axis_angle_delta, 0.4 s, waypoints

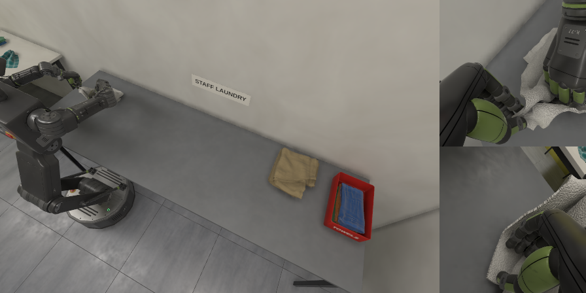R 468 112 23, 5 3 -100, -28 96 1, 34, tips 15 23 125, 21 71 126, 4 72 125, -13 72 122, -28 74 109. L 466 222 140, 1 0 -100, -97 24 -1, 1, tips 16 -33 125, 22 -50 125, 3 -49 126, -13 -47 121, -27 -49 110. Base. Camera -200 -1111 1215, 52 18 -83, 43 -90 7

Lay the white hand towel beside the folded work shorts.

right position: 0.0 0.0 -0.6; gripper: 3.4; thumb: 0.0 0.0 0.0; index: 0.0 0.0 0.0; middle: 0.0 0.0 0.0; ring: 0.0 0.0 0.0; little: 0.0 0.0 0.0
left position: 0.0 0.0 0.0; gripper: 0.0; thumb: 0.4 -3.7 -1.7; index: -0.3 1.9 -0.9; middle: 0.1 1.1 -0.6; ring: 0.0 0.0 0.0; little: 0.0 0.0 0.0
